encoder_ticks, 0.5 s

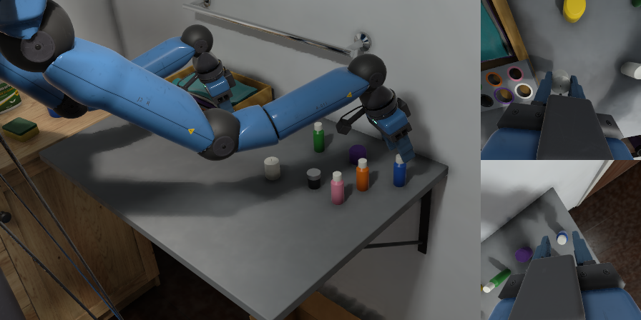R joints 29 38 66 0 -81 0, 652 -529 96, 33 -18 -93, -48 -88 0, 45. L joints -31 31 76 0 -96 1, 580 -84 85, 18 -11 -98, -50 -87 0, 35. Torso joints 687. Base. Camera -323 -1035 846, 57 59 -57, 65 -75 -12
2373,2477,2795,2045,1122,2051,45,1696,2406,2918,2046,961,2058,35,687,0,0,2048

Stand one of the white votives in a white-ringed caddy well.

2373,2477,2794,2045,1122,2051,45,1800,2317,3074,2043,890,2068,29,687,0,0,2048
